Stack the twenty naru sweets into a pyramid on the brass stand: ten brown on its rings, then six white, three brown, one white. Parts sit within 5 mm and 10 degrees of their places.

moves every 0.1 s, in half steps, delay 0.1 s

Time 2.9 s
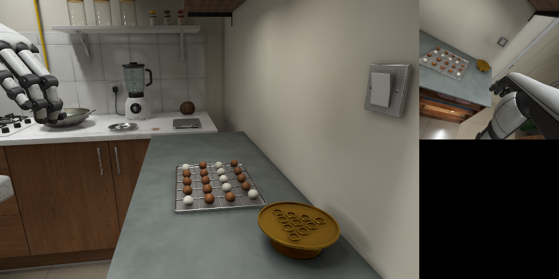C515 R409519379500600500598500482136t521485675i530648677m506649678r482650673l460647646e282453425

hold
Ri499500500m500498500
Ri497500500m500473498r500485502l500497502
Ri494500500m501437479r501441491l502469509
Ri493500499m502425446r502417458l509424494
Rm503449440r503434425l510416453
Rm502481460r501474440l505452435
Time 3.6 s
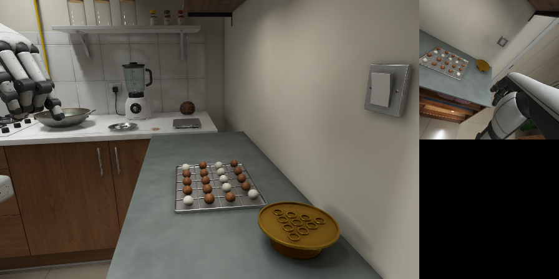C515 R409519379500600500598501482102t521484675i523645677m507571637r484570643l467583648e282453425

Rm501496486r501495474l502489452
R500500500m500499491r501500497l500501485
Rr501500497l501500497
Rr500501495l501500497 B503501500
Rl500501496 B512504500
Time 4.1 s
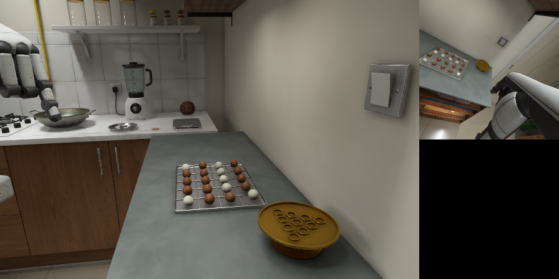C515 R409519379500600500598500482097t521484675i522643678m509562606r486557598l470555588e283453425

Rr500500497l500500498 B525507501
Rl500500499 B537511501
R506502499 B547514501
B554516501
B558517501
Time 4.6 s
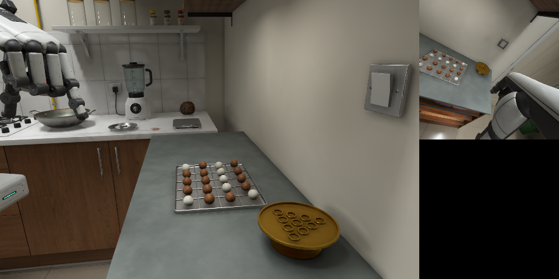C515 R427518381500600500598500482097t521484675i522643678m509562605r486557594l469555585e304453427

B561518502
B561518502
B558517501
B551515501
B543512501
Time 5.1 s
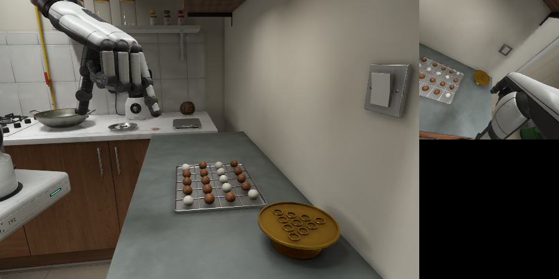C515 R461519386499600500598501483097t521484675i522643678m509562605r486557594l469555585e337453431

B532509501
B521506500
B509503500
hold
hold
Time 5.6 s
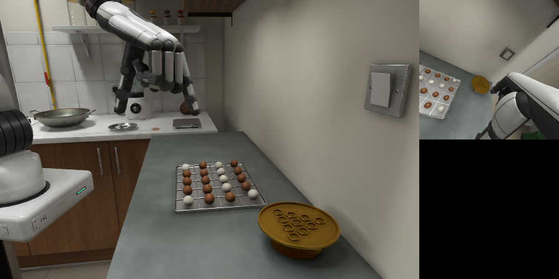C515 R474519387499600500599501483097t521484675i522643678m509562605r486557594l469555585e347453432

hold
hold
hold
hold
R504500514t500502501i499500500
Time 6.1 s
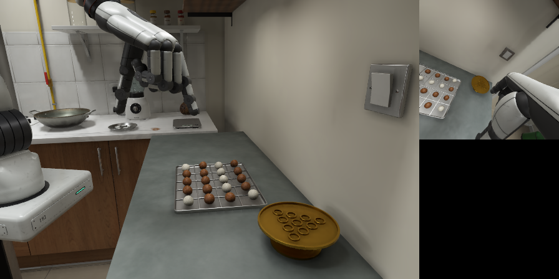C515 R474519387499600500599501483097t521484675i522643678m509562605r486557594l469555585e347453432

R508504529500502500500t500507501i500494500
R513512551t500511501i500490500
R515520567500502500500t500513501i500490500
R515534583500504500500i500490500
R512546587500504498500i500489500
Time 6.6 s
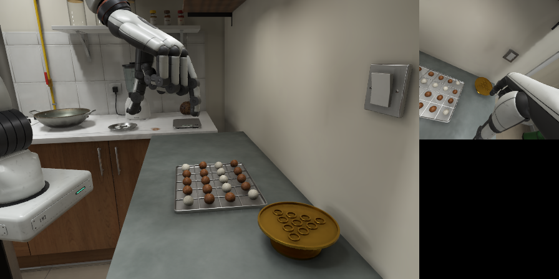C515 R477522399499600500598501481076t522499679i521631678m509562605r486557594l469555585e345453430

R510554587502504498500t500504499i500490500
R507556582502504498500t500509500i500490500
R505560582502504500500t500510500i500489500
R503562580502504500500t500509500i500489500
R500564579502504500500t500509500i500488500
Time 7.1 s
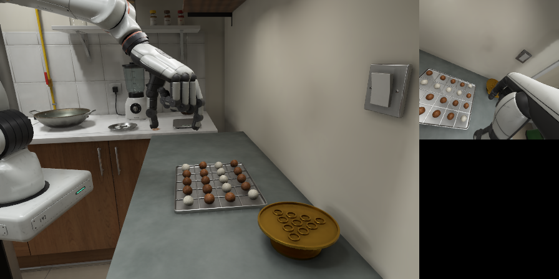C515 R479537423499600499597501477057t522509677i521613678m509562605r486557594l469555585e345453425

R498566577502504498500t500509500i500487500
R498568577502506498500t500509500i500493500
R498566575t500510500i500493500
R496568577502504500500t500511500
R494568575502506500500t500512499
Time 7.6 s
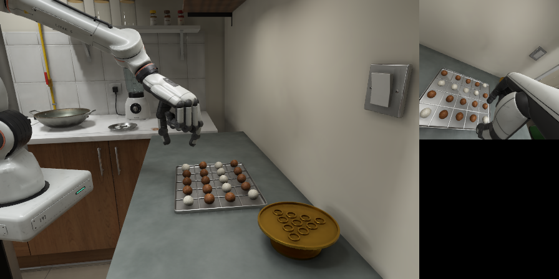C515 R479556444500600499596500473034t522524677i522599679m509562605r486557594l469555585e355452424

R494566573t500502499i500497499
R493562570504504499500t500504499i500494498m500500497r500500497l501501497
R494548557t499504500i499500500m500500501r500499500l501500500
R493532541502502500500t500504500m500500501r500500501
R493518525502502500500t500499500
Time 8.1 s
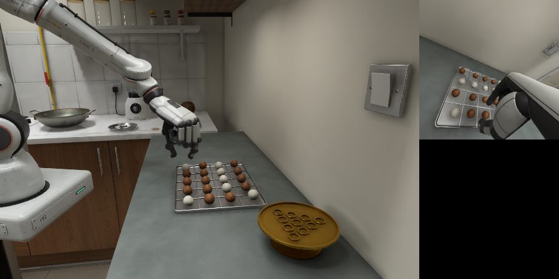C515 R478571462500600499595500469023t521534676i522595678m509561605r486557593l470555584e367452429

R496510515t500502500i500496499m500500499r500501499l500501499
R497504506i500500499m500501500r500501500l500501500
Ri500501500r500500501
Rm500500501r500500501l500500501
hold
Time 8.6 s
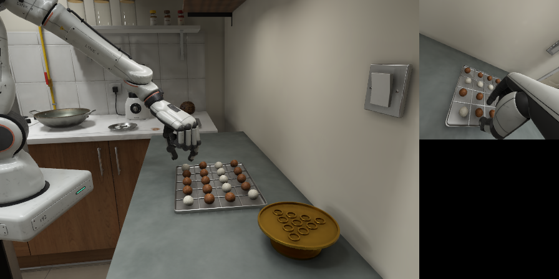C515 R477574465500600500595500469021t522537676i522597678m509562605r486557594l470556585e368452430

hold
hold
R497498496
R497496496
hold
hold
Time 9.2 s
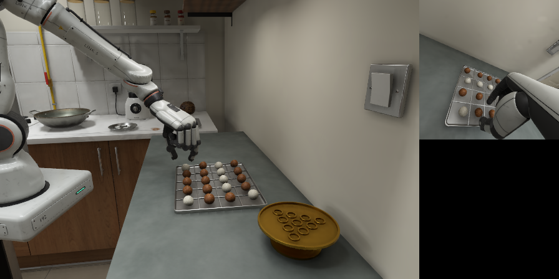C515 R477573465500600500595500469021t521536676i522597678m509562605r486557594l469556585e368452429

hold
R506522497
R509544495
R511552494
R507544495
R503534496
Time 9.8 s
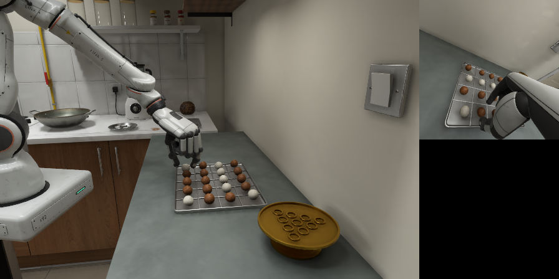C515 R479582464500600500595500469021t521536676i522597678m509562605r486557594l469556585e375453433

R502524498t500502500i500497500
R500514498t500504500i500495500
R500508498i500495500
Rt500503500i500495500
Rt500503500i500495500
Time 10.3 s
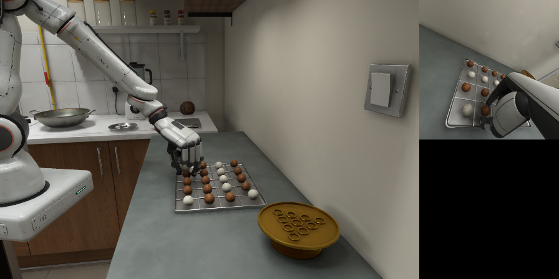C515 R480588464500600500595500469015t522540676i522592678m509561605r486557594l469556585e378454435

Rt500503500i500494500
Rt499500500i500499499
R498496498t500502499i500496498m500500499r500500499l501500499
R499484496t500506498i500494498m500500496r500500496l501500496
R507470489m500499495
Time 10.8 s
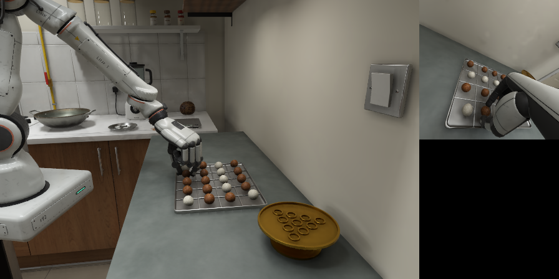C515 R480587464500600500595500469013t521541676i522588678m509562605r486557594l470556584e377454434

R527464464m500500495r500500496l501501496
R548466439500502500500m500500495r500500496l501501496
R562472421m500500496r500500496
R569474414500502500500i501495499m500500496r500501496l500501497
R571474412500504498500m500500496r500501496l500501497
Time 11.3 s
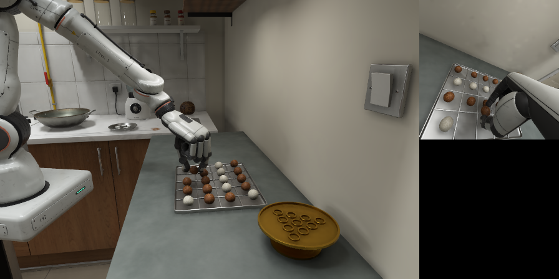C515 R491579451499600500595501468012t521542676i522588678m509562597r486557587l470557578e379454431

R569476414
R569478414498504498500t501505499m500501497r499501497l500501498
R569480414
R569480414m500501498r499502498
R571480412498504498500
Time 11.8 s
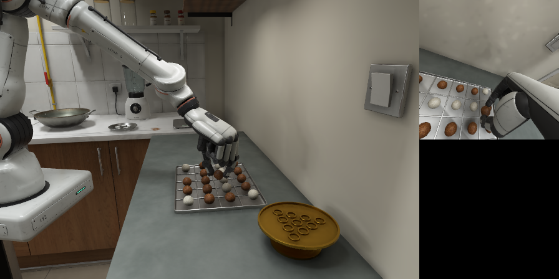C515 R510574428499600501594501465012t522542676i522588678m509563592r486559582l469559574e390457427

R571482412
R571484412499504496500
R569484412499504496500
R569486414
R571486414498502498500
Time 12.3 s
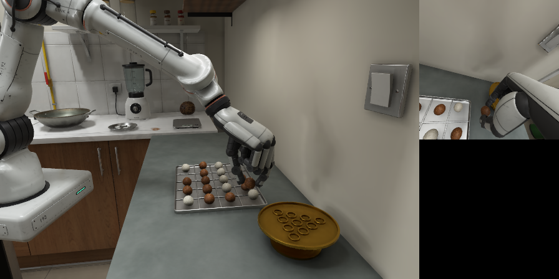C515 R530570404499600501593501463013t522542676i522588678m509563591r485560581l469559574e405464420

R571488414498504498500
R571490412
R567494416
R557498430499502496500
R542500450499504496500
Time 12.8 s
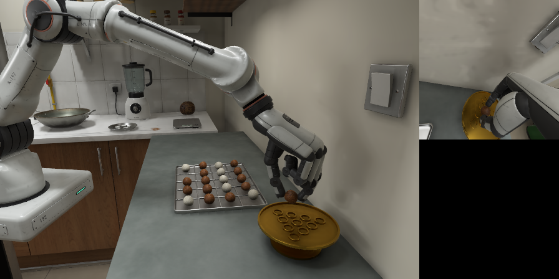C515 R549568381499600501592501461013t522542676i522588678m509563591r485560581l469559574e421477411

R526502468
R516502482
hold
hold
hold
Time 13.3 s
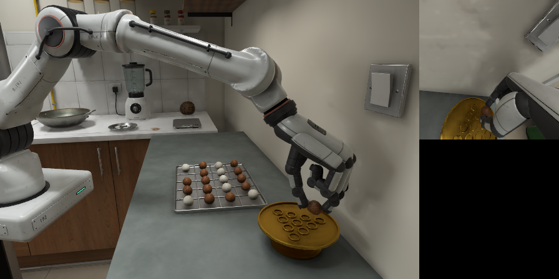C515 R554568375500600501592500460013t522542676i522588678m509563591r485560581l469559574e424481409

R498498500
hold
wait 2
R498496502
hold
hold
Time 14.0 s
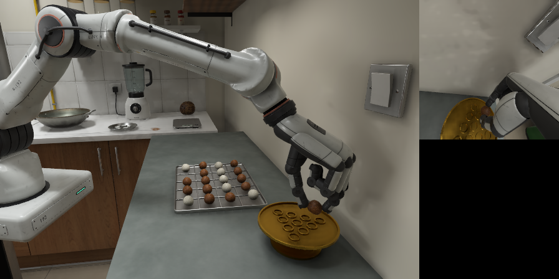C515 R555568375500600500592500460013t522542676i522588678m509563591r485560581l469559574e424481409

hold
R496512501
R496526501
R496530501
R496524501
R496516501
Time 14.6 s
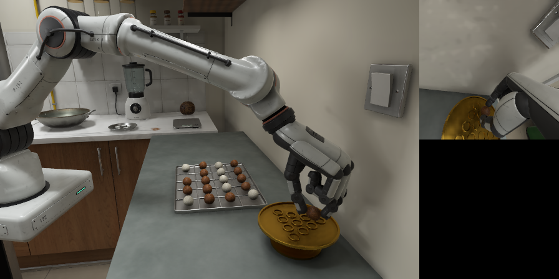C515 R554573375500600500592500460013t522542676i522588678m509563591r485560581l469559574e425482409

R498512500t501504499i500496499
R498506498t500501500i500499500
R498502498t500499500i500501500
Rt500499500i500501500
Rt500498500i500502500
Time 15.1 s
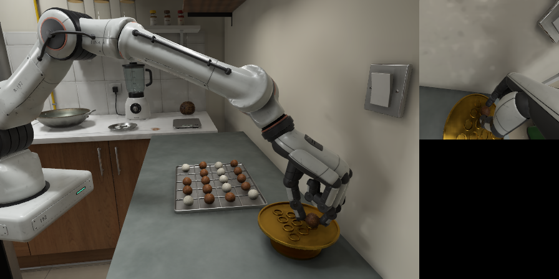C515 R554576375500600500592500460014t522540676i522589678m509563591r485560581l469559574e425482409

Rt500498500i500502500
Rt500498500i500503500m500500501r500500501l500500501
R498494500i500504500m500497505r500499502l500498505
R498482500t500498500i499505500m500497506r501496505l500499505
R495466505m500497506r500498508l500500504
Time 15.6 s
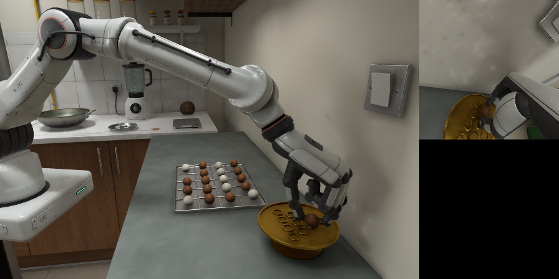C515 R554575375500600500592500460018t521538676i522594678m510561595r486559583l469558577e425482409

R475460526500502500500m499501508l501498504
R454464549500506500500m499502506r500501505l501498504
R437478569498508500500m499502505r500500503l501498504
R428492580500510502500r500500503l501500502
R425504585500510502500l501500501
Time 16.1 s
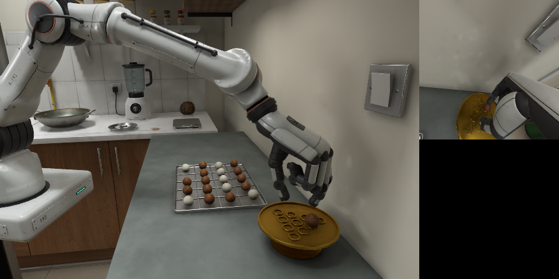C515 R544568386501600500590499456021t521537676i521597678m509561604r486557593l469555584e413469416

R425510585500510502500
R425514585500510502500
R423518585501512504500
R424524583501512504500
R428528578501510504500
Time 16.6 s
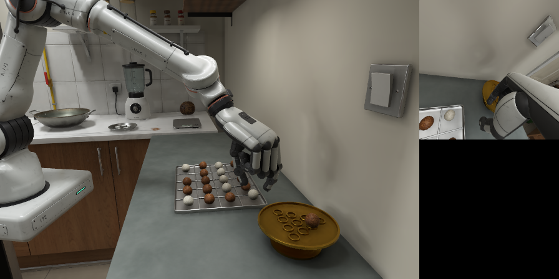C515 R524571409501600500584499446021t521537676i521597678m508561605r486557594l470556584e399460426

R442528564500508502500
R454526549502506502500
R472520530503504504500i500499500
R484514516
R493508505
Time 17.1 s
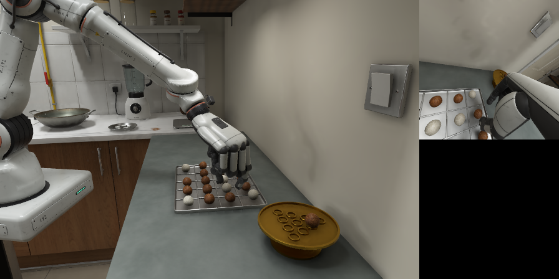C515 R512578423501600500581499441021t521537676i522597678m508561605r486557594l470556584e395459429

Ri500499500
R498498498500500500500
hold
hold
R504520497
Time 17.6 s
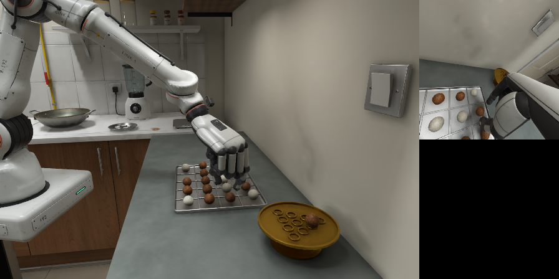C515 R512578423500600500581500441021t521537676i522597679m508561605r486557594l470556584e395459429

R510540497
R510544497
R506528497t500501501i500496500
R500516498t500503501i501493500
R498508498t500504500i501493499
